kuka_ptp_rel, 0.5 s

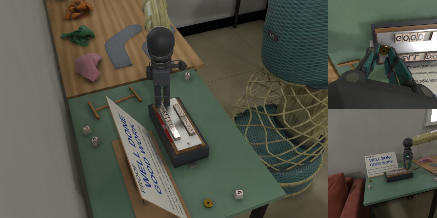R joints 104 18 78 96 103 80 -83, 713 109 89, 0 1 -100, 35 94 1, 24. Torso joints 487. Camera 973 863 822, -24 -67 -70, -94 35 -2

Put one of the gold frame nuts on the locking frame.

PTP_REL {A1 3.09, A2 0.19, A3 -3.47, A4 1.76, A5 2.12, A6 -2.91, A7 52.99}
GRIP(18.4)
SET_torso({t1 -1.2})
